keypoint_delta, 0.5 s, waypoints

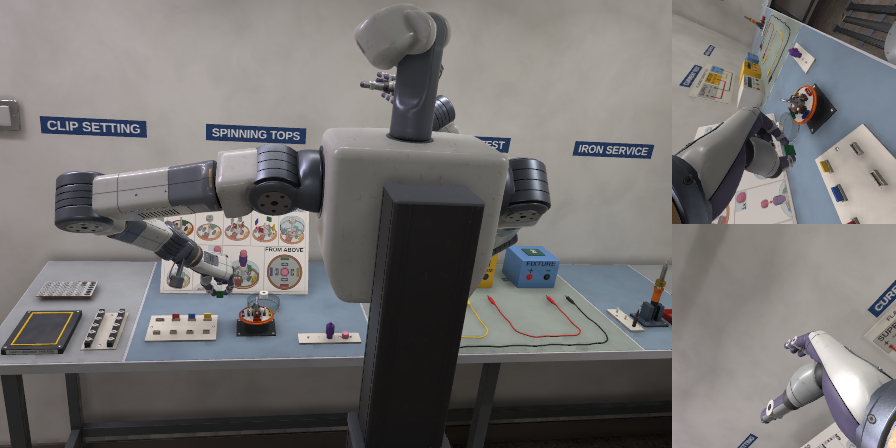R 107 164 1480, -92 -12 39, 40 -8 91, 96, tips 15 -12 123, 21 106 124, 4 106 125, -13 107 122, -28 104 102. L -245 702 1314, -2 89 46, -98 7 -17, 6, tips 15 -32 125, 15 -62 125, 6 -43 72, -10 -40 64, -22 -39 57. Base. Camera 1594, 3 35 94, 100 -8 0

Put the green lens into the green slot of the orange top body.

R500500500 L591515515507501501496501500t500497499i500503499m500499500r500500500l500500500 B500500500
